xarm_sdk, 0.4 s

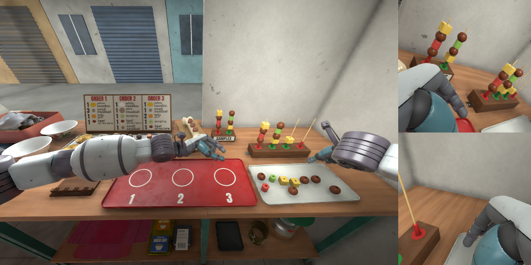R 727 -414 95, 48 16 -86, 31 -95 0, 26, tips 21 26 153, 22 91 155, 9 54 93. L 681 -5 107, -7 -89 -44, -100 6 3, 16, tips 21 -32 153, 23 -83 155, 8 -54 92. Base. Head 10 34. Camera 241 15 507, 82 14 -56, 17 -98 0
right.set_servo_cartesian([727.0, -414.5, 94.6, -179.7, -30.7, 18.0])
right.set_gripper_position(188)
right.move_thumb(21.5, 25.8, 152.8)
right.move_index(22.2, 90.5, 154.7)
right.move_middle(8.8, 54.3, 92.7)
left.set_servo_cartesian([680.5, -5.0, 106.6, 176.7, -63.7, -90.6])
left.set_gripper_position(113)
left.move_thumb(21.2, -32.4, 153.4)
left.move_index(22.6, -83.3, 155.3)
left.move_middle(8.1, -54.0, 92.2)
base.move(0.0, 0.0, 0.0)
head.move(9.9, 33.9)

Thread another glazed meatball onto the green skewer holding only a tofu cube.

right.set_servo_cartesian([647.1, -461.1, 76.6, -179.7, -30.1, 19.5])
right.move_thumb(21.6, 25.8, 152.9)
right.move_index(22.2, 90.7, 154.7)
right.move_middle(8.8, 54.3, 92.9)
left.set_servo_cartesian([680.5, -4.9, 106.4, 176.6, -63.7, -90.6])
left.set_gripper_position(114)
left.move_thumb(21.4, -32.5, 153.4)
left.move_index(22.9, -82.5, 155.2)
left.move_middle(8.5, -54.1, 91.9)
base.move(-0.2, 0.1, 0.0)
